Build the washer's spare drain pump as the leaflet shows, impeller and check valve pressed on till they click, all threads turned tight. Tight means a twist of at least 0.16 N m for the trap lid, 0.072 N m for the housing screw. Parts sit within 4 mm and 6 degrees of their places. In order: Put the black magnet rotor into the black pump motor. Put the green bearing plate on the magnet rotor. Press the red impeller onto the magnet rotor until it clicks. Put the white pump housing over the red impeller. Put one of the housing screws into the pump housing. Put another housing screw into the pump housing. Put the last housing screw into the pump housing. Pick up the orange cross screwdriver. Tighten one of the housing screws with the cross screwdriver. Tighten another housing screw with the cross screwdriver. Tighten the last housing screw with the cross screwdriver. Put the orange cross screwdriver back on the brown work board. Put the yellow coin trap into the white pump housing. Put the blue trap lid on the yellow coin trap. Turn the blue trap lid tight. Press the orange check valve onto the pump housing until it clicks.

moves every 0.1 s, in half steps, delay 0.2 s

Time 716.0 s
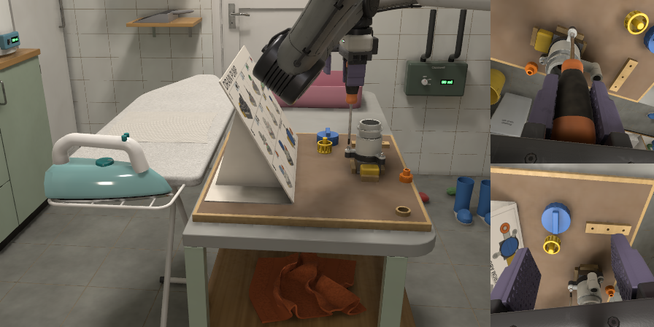C522 R563577610500600500599500515070e641515593 L560571551500600500494500600029e517546486

L500504500e488488505
L500504500e491492503
Le497498501
hold
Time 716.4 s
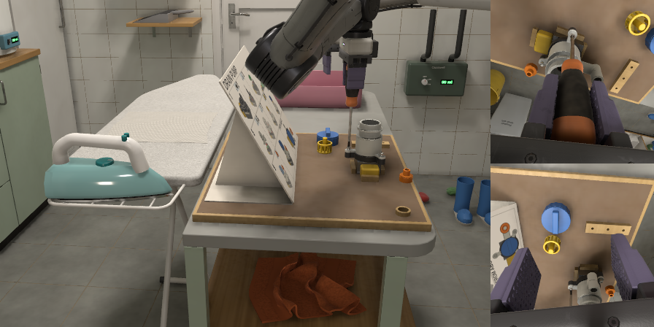C522 R563577610500600500599500515070e641515593 L560572552500600500494500600029e514544486

hold
L498504499500548500500e467464517
L498504499500596500500
L496504499500614500500
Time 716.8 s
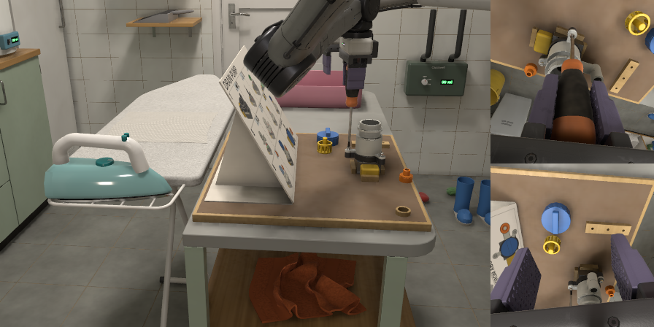C522 R563577610500600500599500515070e641515593 L560572552500600500498500600029e511541488

L499504497502614501500e471456520
L498504499501616503500
L498504499500616500500
L498504499500616500500
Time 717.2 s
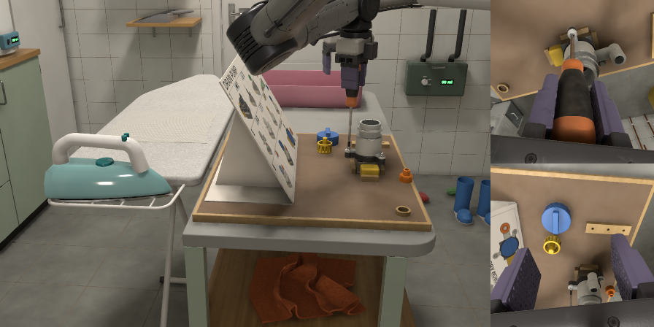C522 R563577610500600500599500515070e641515593 L560572551501600500573500569029e504531492

L498504499502616501500
L500502500502614501500e486460519
L499502502502614501500e491468516
L499502502500616500500
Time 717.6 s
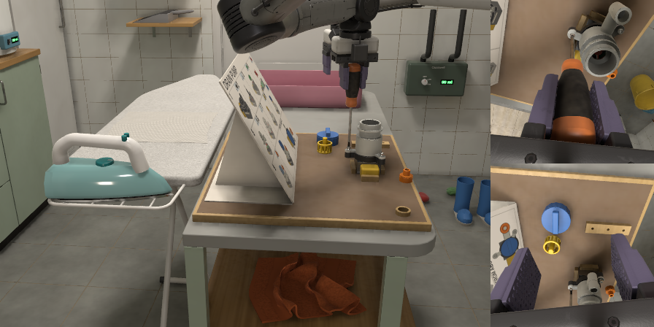C522 R563577610500600500599500515070e641515593 L560572551501600500599499490029e500523495

L500502500502616501500
L500502500502614501500
L500502500500614500500
L499502502500616500500
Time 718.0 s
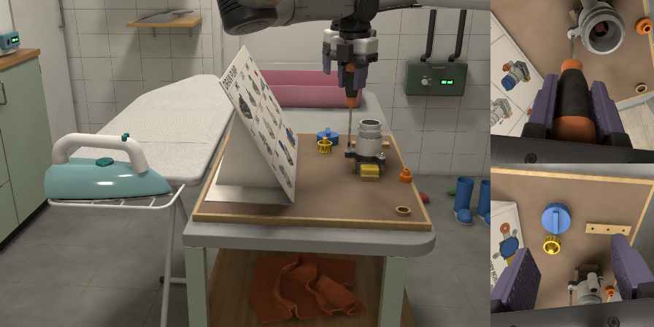C522 R563577610500600500599500515070e641515593 L560572551500600500557500418029e498517498

L500502500500614500500
L500502500500614500500
L502502501500616500500
L502502501500614500500e501468515
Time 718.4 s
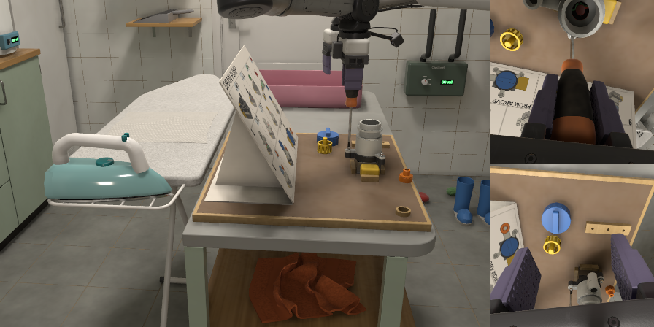C522 R563577610500600500599500515070e641515593 L560572552500600500476500403029e498510500

L500502500500614500500
L500502500500616500500
L501502498500608500500
L501498498500568500500
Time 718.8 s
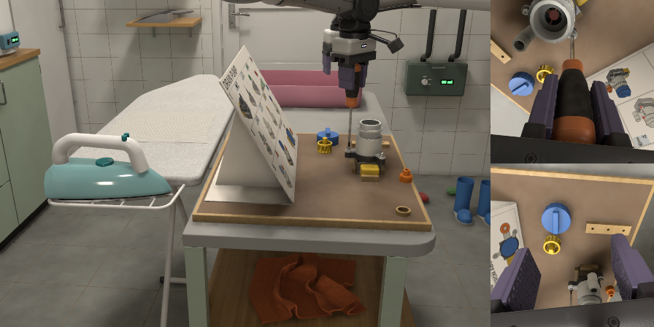C522 R563577610500600500599500515070e641515593 L560572552501600500411500455029e498504503

L501494498499516502500
L500494500499456502500
L498496499500410500500
L498500499500390500500e499520491
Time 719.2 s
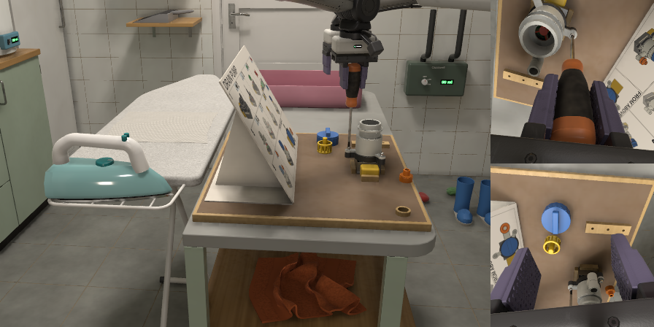C522 R563577610500600500599500515070e641515593 L560572552500600500401500488029e498503504

L500500500500386500500
L501500503500384500500
L500500500500386500500
L499500497499386502500
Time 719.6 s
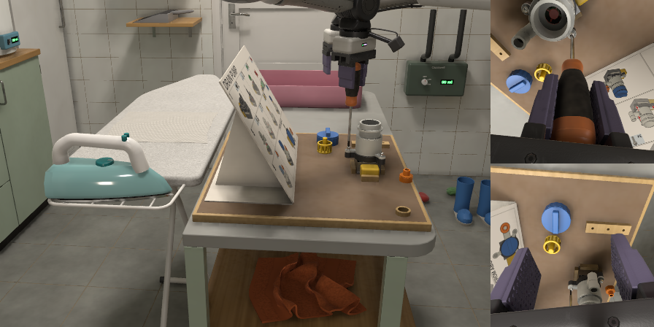C522 R563577610500600500599500515070e641515593 L560572552500600500441500420029e498509501

L499500497499386502500e503526490
L500500500500386500500
L500500500502386501500
L501500498501384503500
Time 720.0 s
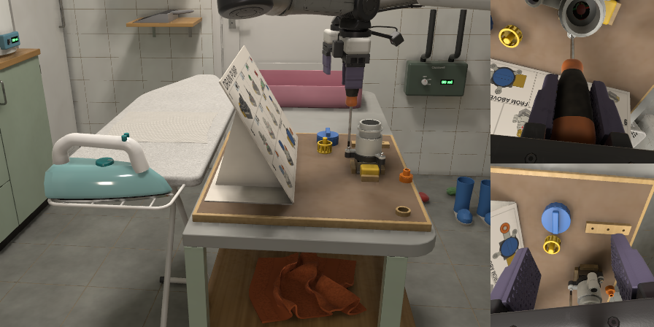C522 R563577610500600500599500515070e641515593 L560572552500600500522500402029e498515499

L503500499500384500500e508530488
L502500501500386500500e504518493
L500500500500386500500
L503500499500386500500
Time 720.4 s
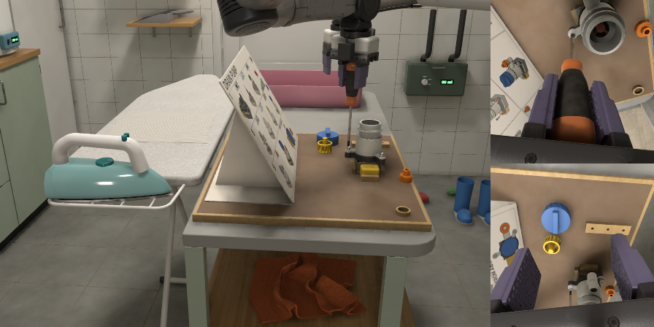C522 R563577610500600500599500515070e641515593 L560572551500600500588500453029e500521496

L502500501500386500500
L502498501500386500500e517532487
L500500500499386502500
L500500500501384503500
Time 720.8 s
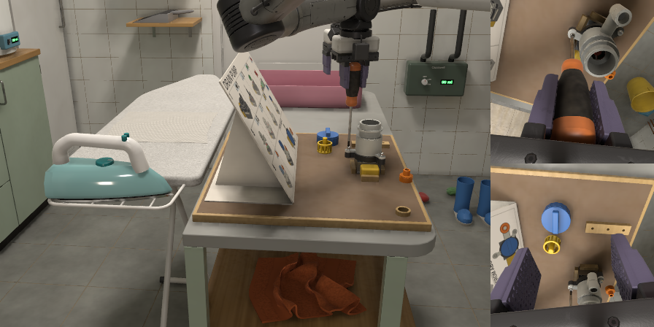C522 R563577610500600500599500515070e641515593 L560572551500600500594500535029e503529493

L502500501502384501500
L502500501500386500500e526538483
L499502502500394500500
L499504502500434500500
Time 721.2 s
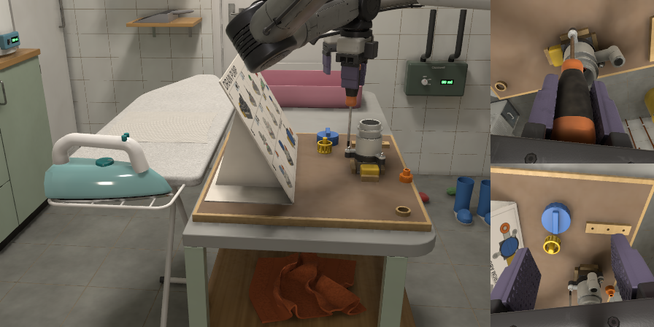C522 R563577610500600500599500515070e641515593 L560572551500600500534500594029e508537489

L500506500500484500500
L498504499499544502500
L498502499499590502500e472466516
L498502499500610500500
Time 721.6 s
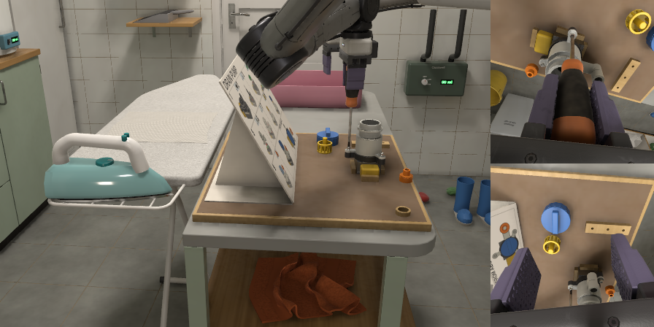C522 R563577610500600500599500515070e641515593 L560572552501600500501500600029e510539489

L498502499500614500500
L499502497501616503500
L498502499502614501500e477456518
L498502499500614500500
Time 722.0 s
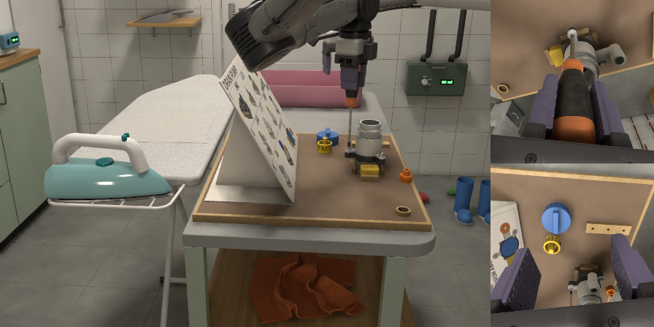C522 R563577610500600500599500515070e641515593 L560572551501600499573500568029e504531492

L498502499502614501500
L500502500501616503500
L499502502501616503500
L499502502500614500500
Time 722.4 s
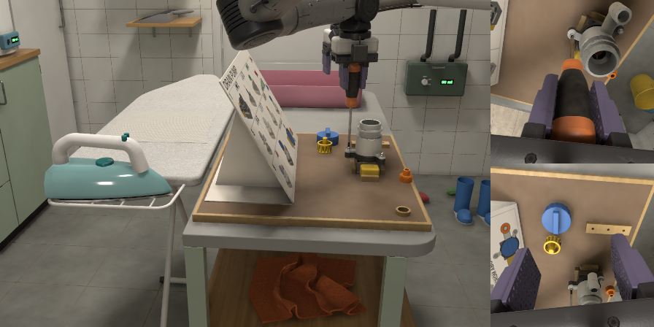C522 R563577610500600500599500515070e641515593 L560572551501600500599499490029e500522496

L497502501502614501500
L500502500502616501500
L499502502502614501500
L499502502500614500500
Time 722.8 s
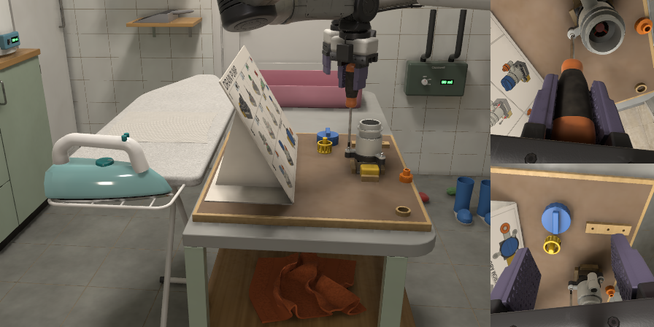C522 R563577610500600500599500515070e641515593 L560572551501600500557499418029e498515498

L500502500500614500500
L502502501502614501500
L502502501502616501500
L502502501500616500500
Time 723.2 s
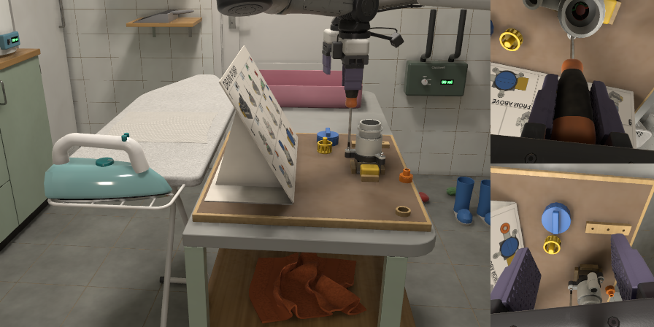C522 R563577610500600500599500515070e641515593 L560573552500600500476500403029e498509501

L500502500500614500500
L500502500500614500500e502470513
L501502498500608500500
L500498500499568502500
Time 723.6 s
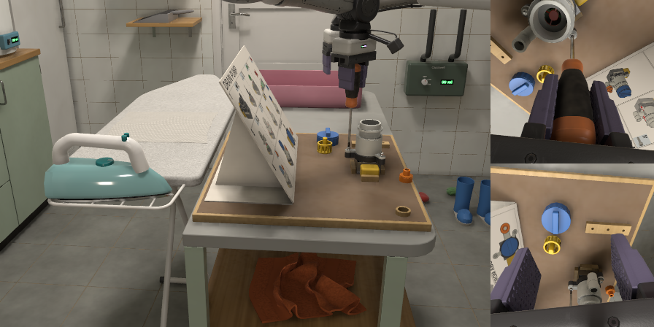C522 R563577610500600500599500515070e641515593 L560573552501600500411500455029e498504503

L501494498
L500494500499504502500
hold
hold
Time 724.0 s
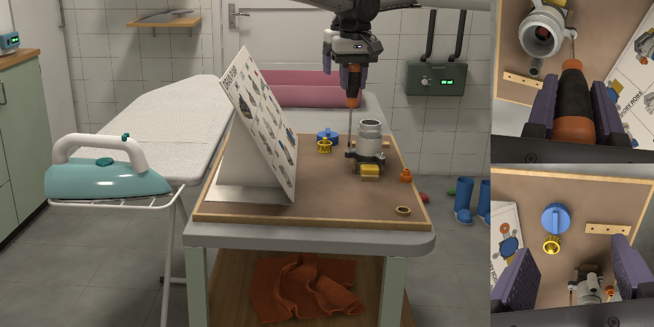C522 R563577610500600500599500515070e641515593 L560572552500600500400500494029e498501504

hold
L500500500501452498500
L498500499501404498500
L498500499500386500500
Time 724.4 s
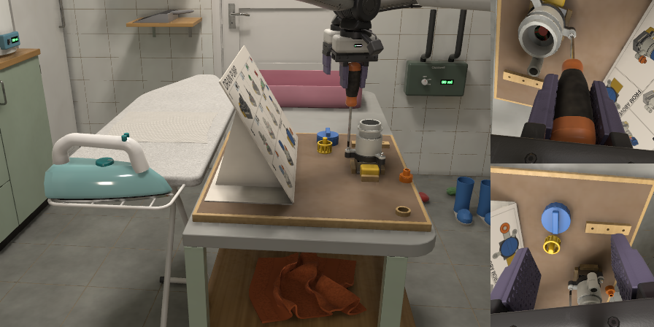C522 R563577610500600500599500515070e641515593 L560572552500600500402500481029e498502504

L501500498499386502500e501520492
L500500500499386502500
L500500500500386500500
L501500498500386500500
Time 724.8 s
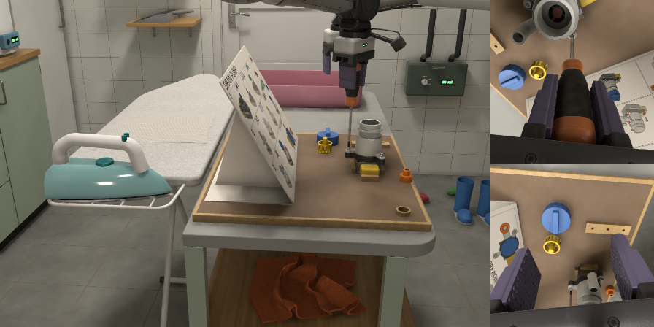C522 R563577610500600500599500515070e641515593 L560572552500600500449500414029e498507502

L501500498500386500500
L500500500500384500500
L500500500499384502500e503524490
L500500500499386502500
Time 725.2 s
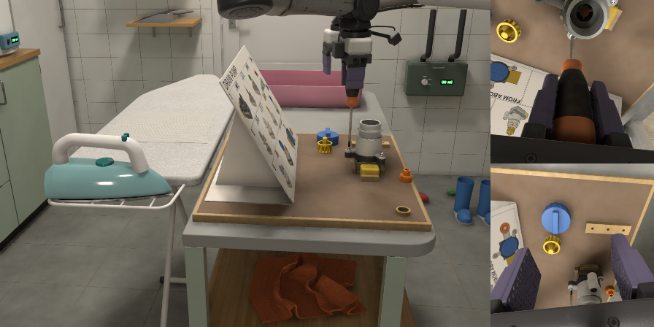C522 R563577610500600500599500515070e641515593 L560572552501600500532500405029e498515498

L502498501500386500500
L501500498500386500500
L501500498500386500500
L503500499499384502500
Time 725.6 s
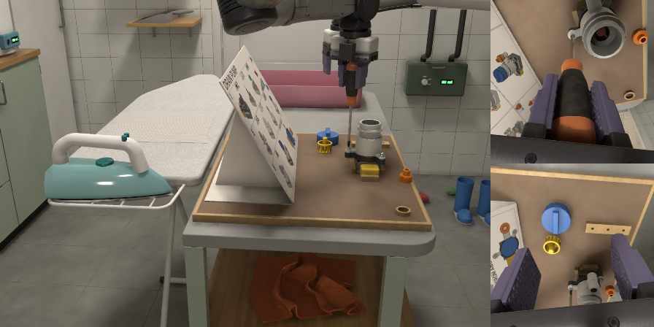C522 R563577610500600500599500515070e641515593 L560572551501600500593499462029e500521496

L502500501499384502500
L502500501500386500500e517534487
L500500500502386501500
L500500500502386501500
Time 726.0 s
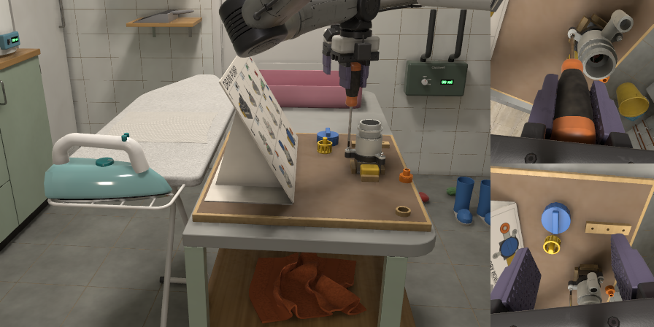C522 R563577610500600500599500515070e641515593 L560572551500600500589500545029e503529493

L502500501500386500500
L502500501500386500500e528538486
L499500502499392502500
L500504500499434502500
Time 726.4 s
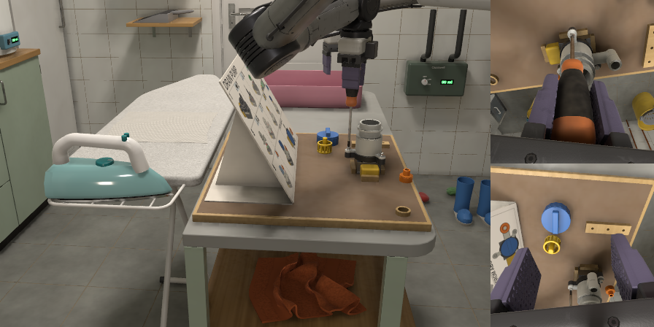C522 R563577610500600500599500515070e641515593 L560572551501600500524500597029e509538489

L502508501500484500500
L500506500500544500500
L498502499500590500500
L498502499500612500500e467458517
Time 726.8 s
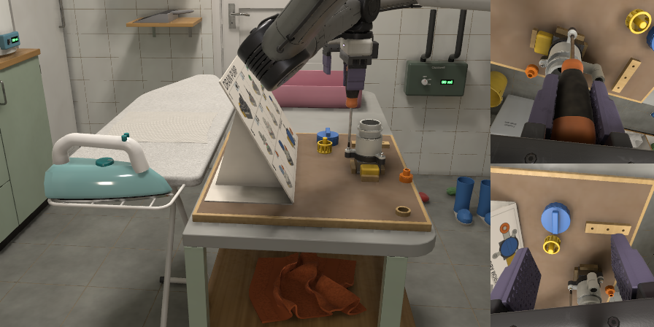C522 R563577610500600500599500515070e641515593 L560573552500600500509500600029e510540488

L498502499500614500500
L498502499500614500500
L498502499502614501500e476458517
L498502499502616501500
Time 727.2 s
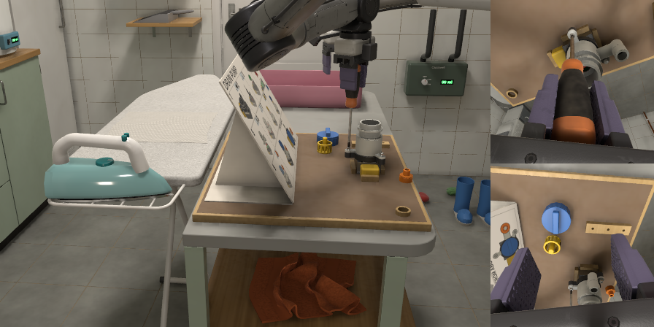C522 R563577610500600500599500515070e641515593 L560573551501600499580500560029e504532492

L498502499502616501500
L500502500502614501500
L500502500502614501500
L499502502502614501500e490460518
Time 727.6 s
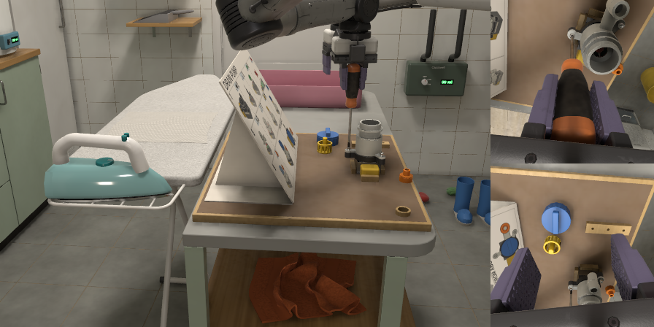C522 R563577610500600500599500515070e641515593 L560573551501600500598499479029e500523495

L499502502502614501500
L501502503502614501500
L502502501502616501500
L502502501502616501500
